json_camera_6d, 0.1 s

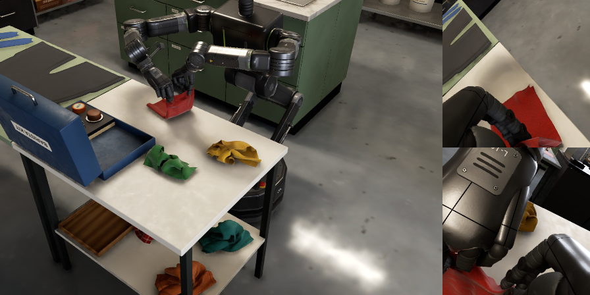R -209 -195 1766, 18 76 63, 69 36 -63, 0, tips 16 41 125, 25 51 126, 6 50 124, -10 43 56, -22 42 51. L -141 -233 1820, 2 82 57, 72 39 -57, 0, tips 14 -35 125, 24 -49 125, 7 -50 126, -10 -43 56, -22 -42 51. Base. Camera 1044, 3 -79 -61
{"right": {"position": [-0.209, -0.195, 1.766], "rotation": [0.700, -0.549, 0.458, 0.691, 0.359, -0.627], "gripper": 0.000, "thumb": [0.016, 0.041, 0.125], "index": [0.025, 0.051, 0.126], "middle": [0.006, 0.050, 0.124], "ring": [-0.010, 0.043, 0.056], "little": [-0.022, 0.042, 0.051]}, "left": {"position": [-0.141, -0.233, 1.820], "rotation": [0.692, -0.426, 0.583, 0.722, 0.386, -0.575], "gripper": 0.000, "thumb": [0.014, -0.035, 0.125], "index": [0.024, -0.049, 0.125], "middle": [0.007, -0.050, 0.126], "ring": [-0.010, -0.043, 0.056], "little": [-0.022, -0.042, 0.051]}, "base": [0.000, 0.000, 0.000]}

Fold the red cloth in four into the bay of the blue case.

{"right": {"position": [-0.214, -0.204, 1.766], "rotation": [0.699, -0.550, 0.458, 0.690, 0.349, -0.634], "gripper": 0.000, "thumb": [0.017, 0.066, 0.115], "index": [0.021, 0.039, 0.121], "middle": [0.006, 0.041, 0.120], "ring": [-0.011, 0.043, 0.056], "little": [-0.022, 0.042, 0.050]}, "left": {"position": [-0.146, -0.242, 1.820], "rotation": [0.692, -0.427, 0.583, 0.722, 0.376, -0.581], "gripper": 0.000, "thumb": [0.017, -0.060, 0.115], "index": [0.021, -0.040, 0.121], "middle": [0.005, -0.038, 0.119], "ring": [-0.010, -0.043, 0.056], "little": [-0.022, -0.042, 0.051]}, "base": [0.000, 0.000, 0.000]}
